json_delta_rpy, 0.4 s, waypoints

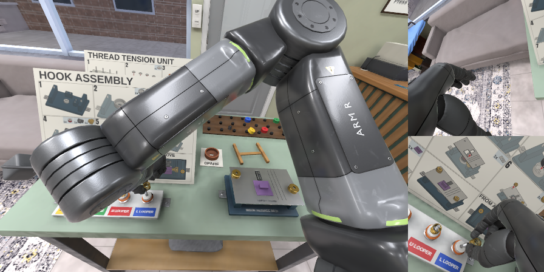R 385 -34 86, 0 0 -100, 88 -47 0, 1, tips 15 35 124, 16 60 125, 6 43 72, -10 40 65, -21 39 59. L 419 370 312, 0 0 -100, -100 0 0, 96, tips 15 12 123, 21 -106 124, 4 -106 125, -13 -107 122, -28 -104 102. Base. Head -29 32. Camera 153 -41 415, 65 -41 -64, -48 -87 8

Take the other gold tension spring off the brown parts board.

{"right": {"position": {"x": -16.1, "y": -64.8, "z": 17.5}, "rotation": {"roll": 0.0, "pitch": 0.0, "yaw": -12.0}, "grip": 0.05, "thumb": {"thumb_x": 0.6, "thumb_y": -3.4, "thumb_z": 0.1}, "index": {"index_x": 0.0, "index_y": 3.1, "index_z": 0.1}, "middle": {"middle_x": -0.1, "middle_y": 0.1, "middle_z": -0.5}, "ring": {"ring_x": 0.0, "ring_y": 0.0, "ring_z": -1.4}, "little": {"little_x": -0.1, "little_y": 0.0, "little_z": -1.2}}, "head": {"pan": 0.1, "tilt": 0.0}}
